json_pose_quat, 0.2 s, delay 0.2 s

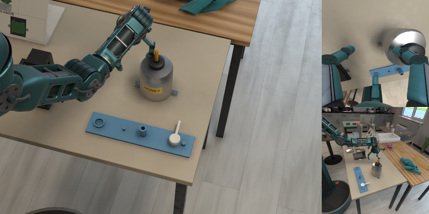R 539 276 915, 0 -1 -100, -7 -100 1, 104, tips 0 -64 153, 47 27 152, -54 31 152. Base. Camera 38 -687 2275, 29 46 -84, 85 -52 1
{"arm": {"position": [0.539, 0.276, 0.915], "rotation": [0.004, 0.999, -0.037, 0.002], "gripper": 0.104, "thumb": [0.000, -0.064, 0.153], "index": [0.047, 0.027, 0.152], "middle": [-0.054, 0.031, 0.152]}, "base": [0.000, 0.000, 0.000]}

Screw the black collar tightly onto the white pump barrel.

{"arm": {"position": [0.565, 0.257, 0.914], "rotation": [0.000, 1.000, -0.019, 0.003], "gripper": 0.113, "thumb": [0.000, -0.063, 0.153], "index": [0.060, 0.035, 0.152]}, "base": [0.000, 0.000, -0.001]}
